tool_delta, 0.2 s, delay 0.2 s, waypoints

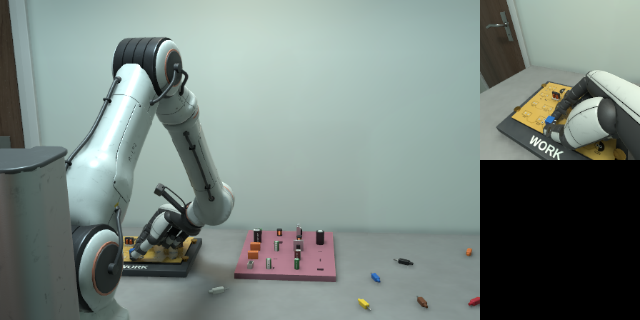R -266 549 1369, -66 75 1, -9 -10 99, 0, tips 33 48 178, 29 82 179, 8 57 91, -14 53 83, -30 54 77. Base. Camera 593, -1 23 97, 100 3 0

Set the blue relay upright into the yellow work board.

R498499503500499500501t494506499i500495499m500500500r499499501l501500500 B500500500
